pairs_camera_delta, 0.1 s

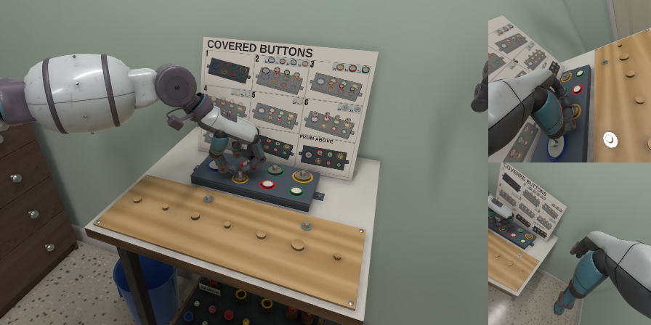R 274 -39 343, 1 83 56, 34 -53 78, 119, tips 21 -14 152, 30 130 154, 6 130 155. L -8 22 782, 8 83 56, -99 13 -5, 0, tips 24 -44 133, 27 -69 136, 9 -55 79. Camera 486, -1 -83 -55

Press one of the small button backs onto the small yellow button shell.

R: position x=+0 y=+0 z=+0 | L: position x=+0 y=+3 z=+2 rotation rx=+0.0 ry=+0.0 rz=-0.1 thumb thumb_x=+1 thumb_y=-10 thumb_z=-5 index index_x=+2 index_y=+10 index_z=-6 middle middle_x=+0 middle_y=+0 middle_z=+0
